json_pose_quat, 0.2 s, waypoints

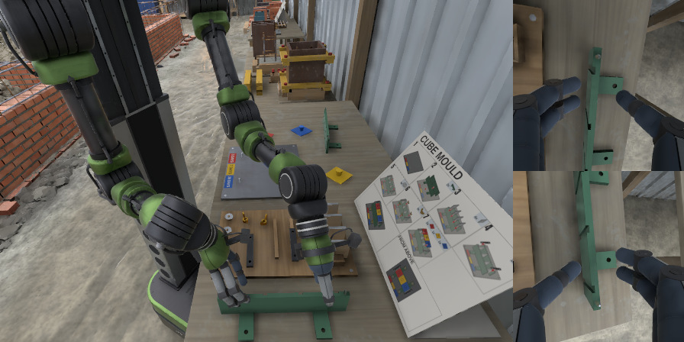R 479 -268 949, 52 -5 -85, 47 -81 33, 39, tips 0 -28 146, 12 27 147, -12 27 147. L 637 -178 949, 25 -2 -97, 50 -86 14, 39, tips 0 28 145, 12 -28 147, -12 -28 147. Base. Camera 693 -502 1500, -43 67 -60, 86 51 -6
{"right": {"position": [0.479, -0.268, 0.949], "rotation": [0.105, 0.920, 0.286, 0.248], "gripper": 0.039, "thumb": [0.000, -0.028, 0.146], "index": [0.012, 0.027, 0.147], "middle": [-0.012, 0.027, 0.147]}, "left": {"position": [0.637, -0.178, 0.949], "rotation": [0.041, 0.956, 0.265, 0.120], "gripper": 0.039, "thumb": [0.000, 0.028, 0.145], "index": [0.012, -0.028, 0.147], "middle": [-0.012, -0.028, 0.147]}, "base": [0.000, 0.000, 0.000]}

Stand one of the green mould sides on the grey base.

{"right": {"position": [0.479, -0.268, 0.947], "rotation": [0.102, 0.922, 0.286, 0.242], "thumb": [0.000, -0.028, 0.145], "index": [0.012, 0.028, 0.147], "middle": [-0.012, 0.028, 0.147]}, "left": {"position": [0.633, -0.179, 0.947], "rotation": [0.041, 0.956, 0.265, 0.119], "thumb": [0.000, 0.029, 0.145]}}
